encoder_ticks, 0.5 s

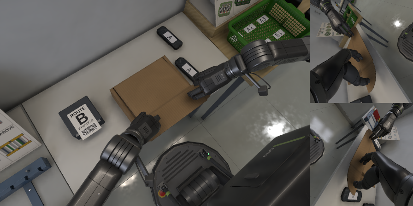R joints 43 58 -55 137 63 -63 -23, 328 -126 134, 31 -5 -95, 7 100 -3, 68, tips 15 6 124, 24 88 125, 6 88 125, -10 40 66, -21 39 60. L joints 70 65 -84 135 70 -47 -24, 334 138 134, 31 4 -95, -2 100 3, 68, tips 15 -5 124, 24 -88 125, 6 -89 125, -10 -40 66, -21 -39 60. Torso joints 309. Base. Camera 212 226 812, 24 -25 -94, -61 -79 5
2541,2707,1423,3605,2770,1334,1788,68,15,6,124,24,88,125,6,88,125,-10,40,66,-21,39,60,2841,2790,1090,3582,2844,1508,1777,68,15,-5,124,24,-88,125,6,-89,125,-10,-40,66,-21,-39,60,309,0,0,2048

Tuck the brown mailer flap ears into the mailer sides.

2403,2778,1415,3590,2691,1569,1714,68,15,6,124,24,88,125,6,88,125,-10,40,66,-21,39,60,2730,2847,1060,3566,2748,1713,1719,68,15,-6,124,24,-89,125,6,-89,125,-10,-40,66,-21,-39,60,309,0,0,2048
